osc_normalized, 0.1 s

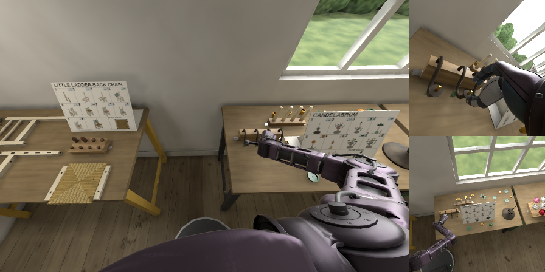R 469 -386 128, 20 -17 -96, 74 -61 27, 35, tips 13 15 104, 20 63 106, 5 64 105, -8 34 56, -18 33 50. Base. Camera 121 -17 762, 56 -11 -82, -19 -98 0

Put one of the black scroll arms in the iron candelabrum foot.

[0.002, -0.002, -0.063, 0.000, 0.000, 0.000, 0.12, 0.000, 0.000, 0.000, 0.000, 0.000, 0.000, 0.000, 0.000, 0.000, 0.000, 0.000, 0.000, 0.000, 0.000, 0.000, 0.000, 0.000, 0.000]
